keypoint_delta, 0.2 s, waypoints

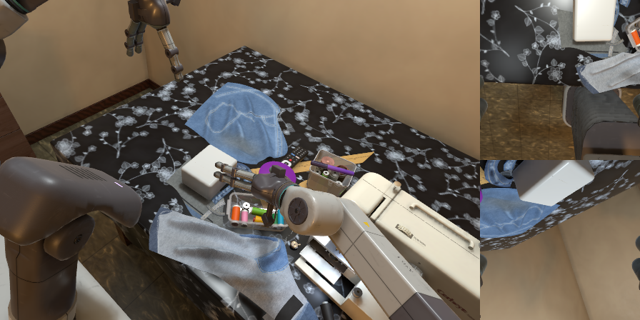R 75 545 475, -41 47 78, -91 -27 -31, 126, tips 0 -75 146, 12 74 147, -12 74 147. L -151 362 617, 0 100 0, 77 0 -63, 126, tips 0 75 145, 12 -74 147, -12 -74 147. Camera 770, 7 73 68, 99 -10 0

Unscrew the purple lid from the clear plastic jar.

R503531491510449525506479517t500500500i500500500m500500500 L500500500500499500500499500
